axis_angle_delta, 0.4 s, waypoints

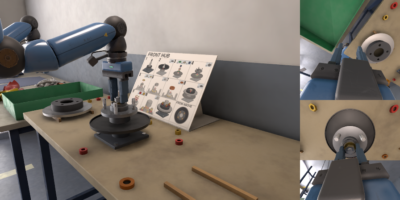R 529 -199 142, 1 1 -100, 19 -98 0, 36. L 461 395 186, 14 7 -99, 42 -91 0, 46. Base. Camera 118 -850 341, 62 74 -26, 76 -65 -2

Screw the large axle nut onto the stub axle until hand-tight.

right position: 0.0 0.0 0.0; rotation: -0.01 0.00 1.00 49.3
base: 0.0 0.0 0.0
